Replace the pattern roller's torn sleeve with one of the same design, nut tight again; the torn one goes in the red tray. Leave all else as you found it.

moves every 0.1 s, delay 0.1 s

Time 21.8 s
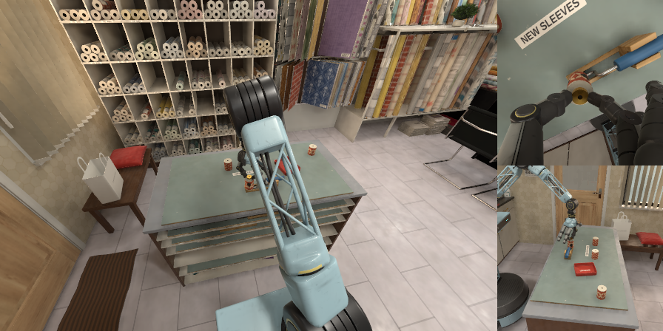C540 R502679445504600499596496472024t500475676i530611668m500522678r470609669e503541353

R501500499500450501500i500492505m500481493r500492504
R500500499500450501500i500492505r500494503
R500499500500450501500i500493504r500495503
R500499500500450501500i500496502r500495502
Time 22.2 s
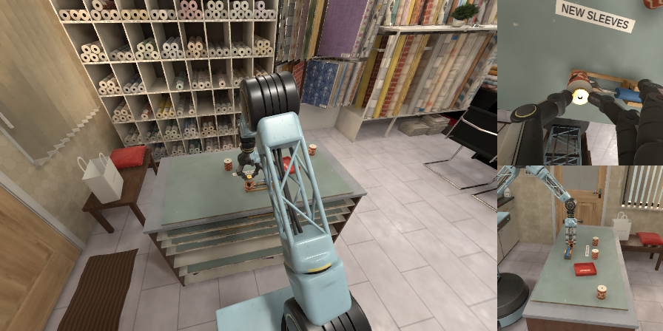C540 R502679445503600501590496543024t500475676i530602674m500522678r470600674e511539354

R500500500500449501500e528496504
R500500499500449500500
R501500500500450500500i500498500r500498501
R500499500500450501500
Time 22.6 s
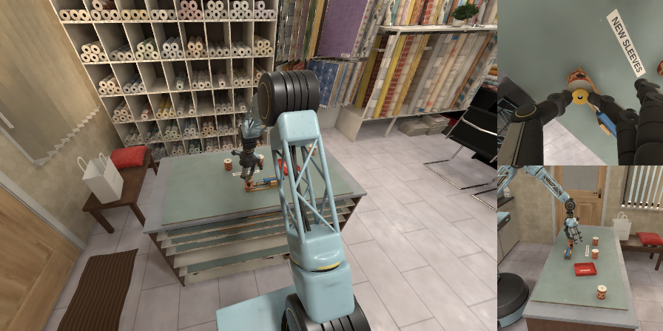C540 R502680445502600503539496592024t500475676i530599675m500522678r470596676e521537355

R500499500500450501500i500497501
R500500500500450501500
R500500500500450500500
R500500500499450500500
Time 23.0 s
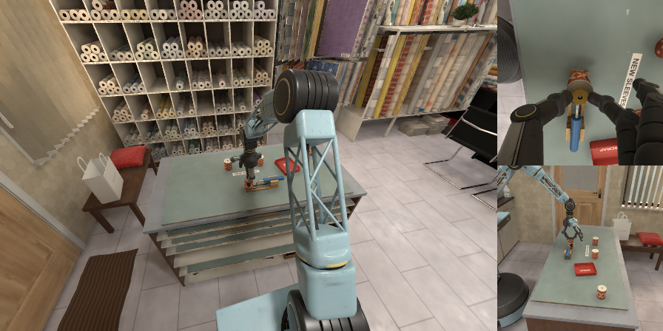C540 R502680445499600504469496595024t500475676i530596676m500522678r470594676e532537357

R500499500499450500500
R500499500500450501500e530508508
R500499500500449501500
R500499500500449501500
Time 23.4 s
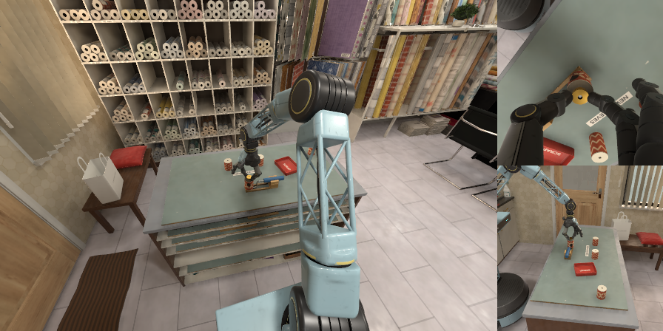C540 R502679445497600502414496551024t500475676i530595676m500522678r470594677e543540360

R500500500500450500500
R500499500500450500500
R500499500500450500500
R500499500500450500500
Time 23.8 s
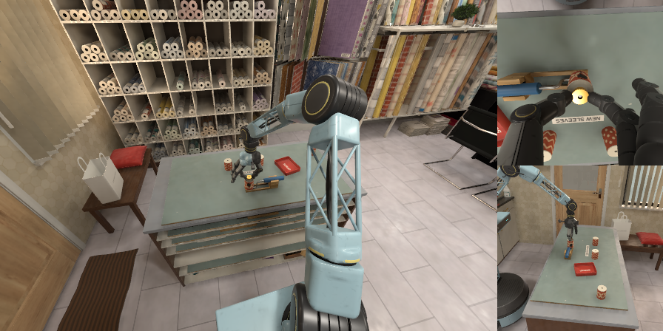C540 R502679445497600500402497481024t500475676i530595676m500522678r470594677e553544363

R500500500500450500500
R500499500500450500500e523516509
R500500500500450500500
R500499500500450500500
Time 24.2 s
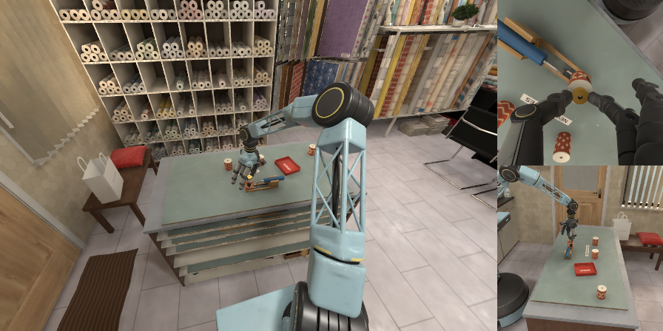C540 R502680445498600497439497421024t500475676i530595676m500522678r470594677e561549367

R500499500500450500500
R500500500500451500500
R500500500500452500500e521520509
R500499500500452500500
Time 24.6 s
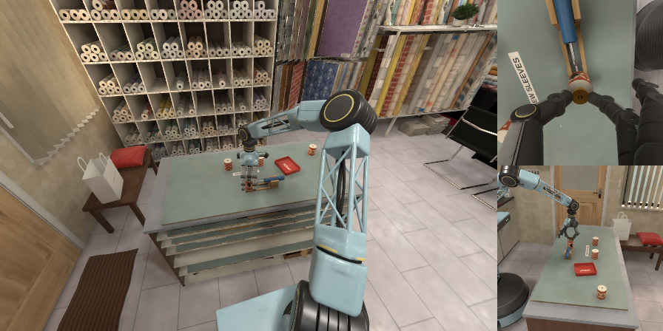C540 R502680445500600497505497400024t500475676i530595676m500522678r470594677e568555370

R500499500500454500500t500510497i500499500m500485495
R500499499500468500500t500504499i500499500m500494498
R499500499500485500500t500499500i500501500m500501500
Ri500501500
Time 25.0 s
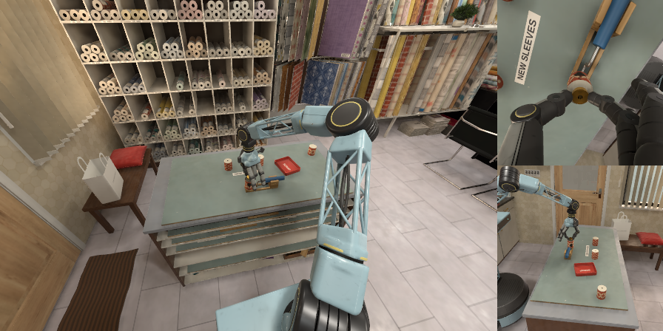C540 R502680445502600497556497417025t500475676i530594676m500523678r470594677e575562372

Rt500499500
Rt500499500m500500499
Rt500497500m500502500
Rt500494500i500508496m500506500r500509496
Ri500517491r500517491
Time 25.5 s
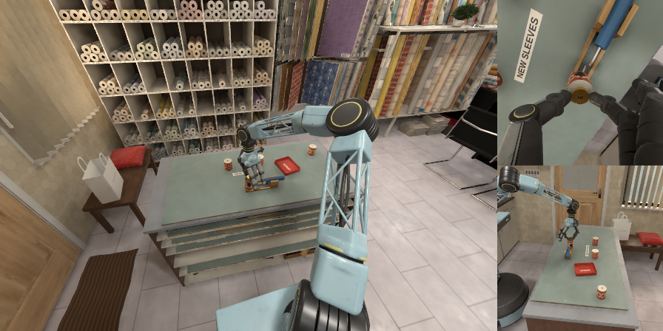C540 R502680445502600497557497418030t500472676i530596676m500526678r470595676e575562373

Ri500517490r500517490
R500500500500502500500i500516489m500501500r500516490
R500500500500517500500i500512490r500514489
R500500500500535500500i500511492r500511491e493492497
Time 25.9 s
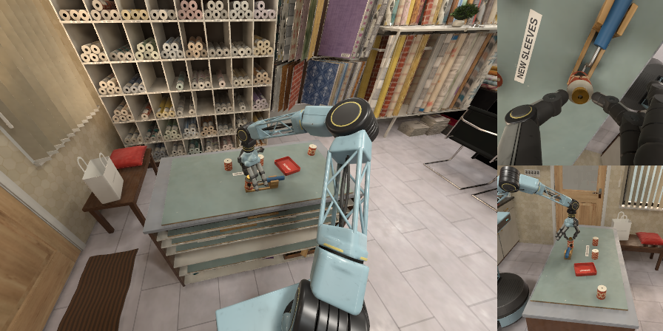C540 R502680445502600497554497416039t500468676i530615664m500530678r470615665e575562373

R500499500500546500500r500507494
R501500500500548500500i500504497
R500499500500549500500
R500500499500549500500r500501499
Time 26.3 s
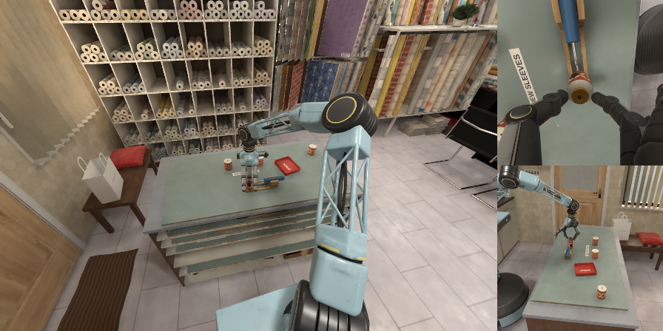C540 R502680445500600497493497400040t500468676i530624657m500530678r470624657e571557371

R500499500500550500500
R501500500500550500500
R500499500500550500500
R501499500500550500500e484487493
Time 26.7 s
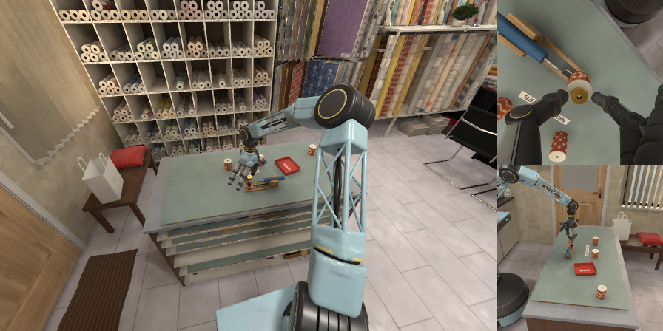C540 R502680445498600498429497430040t500468676i530625657m500530678r470625657e563551368

R500499500500550500500
R500500500500550500500
R499500499500550500500
R500500499500550500500
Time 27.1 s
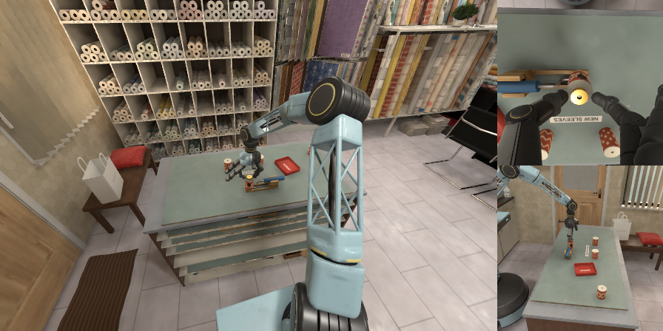C540 R502680445496600500400496494040t500468676i530625657m500530678r470625657e556545364

R501500499500550500500
R500500500500550500500
R499499500500550500500
R500499500500550499500
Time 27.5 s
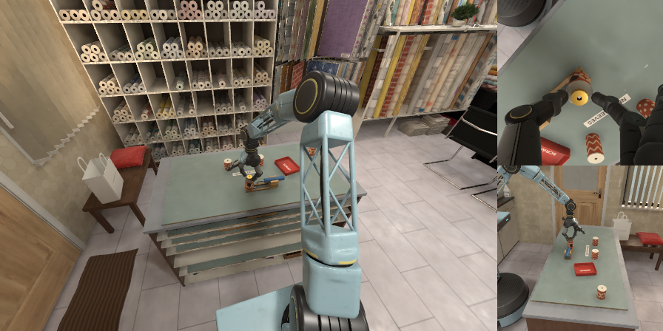C540 R502680445497600502421496562040t500468676i530625657m500530678r470625657e546541361

R500500500500550499500e476495494
R499500500500550500500
R500500500500550500500
R500499499500550500500
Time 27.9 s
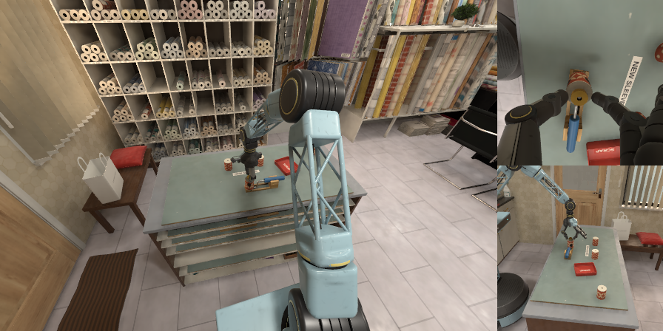C540 R502679445499600504482496598040t500468676i530625657m500530678r470625657e536538358

R499500499500550499500
R500500500500550499500
R500500501500550499500
R500500501500550500500
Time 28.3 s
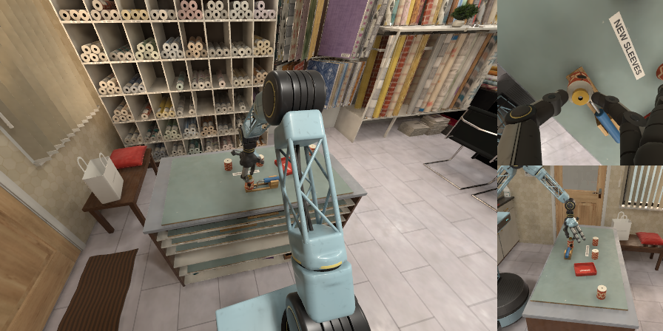C540 R502679445502600503551497586040t500467676i530625657m500530678r470625657e525537356

R500500500500550500500
R500500499500550499500
R500500500499550499500
R499500500500550499500e480505498
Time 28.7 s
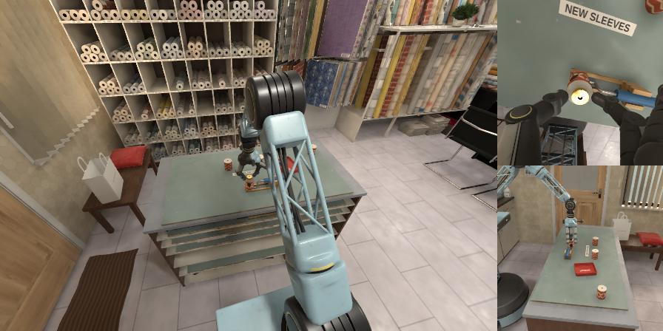C540 R502679445503600501595497531040t500467676i530625657m500530678r470625657e514538354

R500500501500551499500
R500499500500551499500
R500500500500552500500
R500501500500552500500
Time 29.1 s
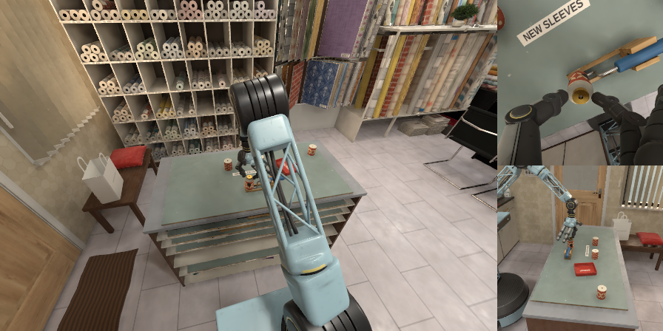C540 R502679445503600498591497459040t500467676i530625657m500530678r470625657e506540353

R501500500500553499500
R500499500499552499500
R500500500500552499500
R501500501500539500500
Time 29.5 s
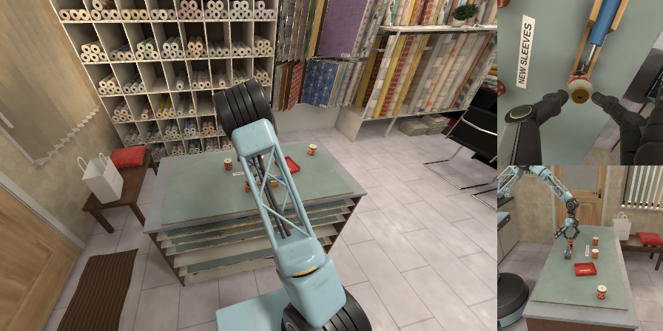C540 R502679445501600497538496408040t500467676i530625657m500530678r470625657e497543352

R500500500500519500500
R501500500
hold
Rt500501500
